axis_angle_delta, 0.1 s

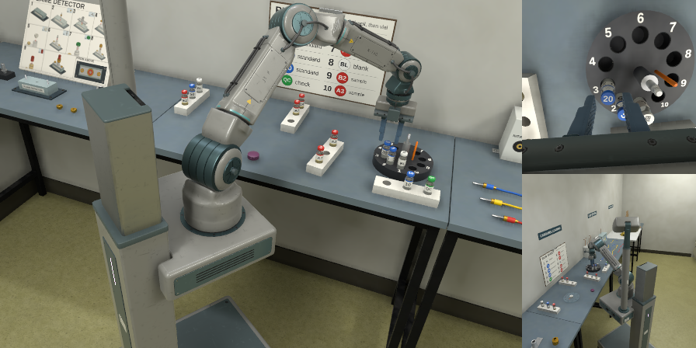R 646 -36 944, 1 -1 -100, 56 -83 1, 35. Base. Camera -390 -806 1651, 49 66 -57, 82 -56 5

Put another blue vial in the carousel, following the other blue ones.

position: -1.2 2.3 4.4; rotation: -0.17 0.93 0.34 0.1
base: 0.0 0.0 0.0
